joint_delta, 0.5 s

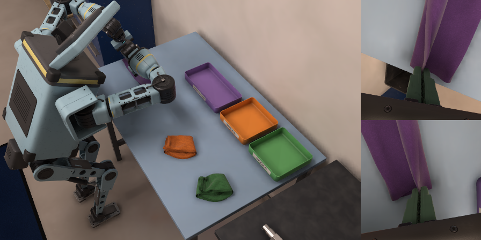R joints 124 19 -91 113 71 -92 9, 484 -29 881, 36 -2 -93, 93 -8 36, 2. L joints 137 49 -107 123 -104 73 -19, 507 203 878, 35 -2 -94, -93 8 -35, 2. Torso joints 335. Base. Camera -148 -1304 2167, 35 55 -76, 82 -57 -3

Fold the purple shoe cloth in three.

R486476437593395479624520 L474538454623331489625521 B500500500
